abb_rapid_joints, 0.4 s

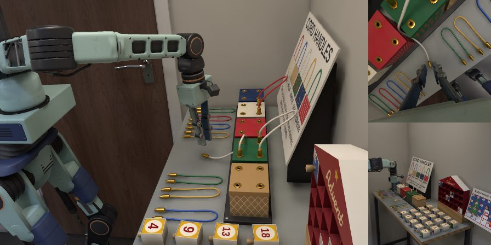R joints 41 78 78 98 96 -74 83, 566 52 82, 8 0 -100, -45 -89 -3, 21. Torso joints 414. Base. Camera 725 -816 584, -22 86 -45, 98 19 -11
MoveAbsJ [41.2,78.2,78.2,98.5,96.0,-74.2,82.6], vmax, fine, tool0;
g_MoveTo 20.6;
Set_torso [413.6];
Set_base [0.0,0.0,0.0];

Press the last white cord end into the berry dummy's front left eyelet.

MoveAbsJ [38.1,80.9,77.8,90.9,102.5,-78.0,79.8], vmax, fine, tool0;
Set_base [0.0,0.2,0.0];
